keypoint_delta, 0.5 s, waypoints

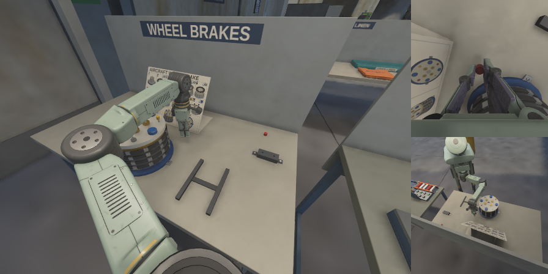R -98 447 566, 0 100 0, -7 0 -100, 16. Base. Head -8 40. Camera 510, 0 64 77, 100 0 0

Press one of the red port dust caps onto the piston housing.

R458369382501501494496501504 B500500500
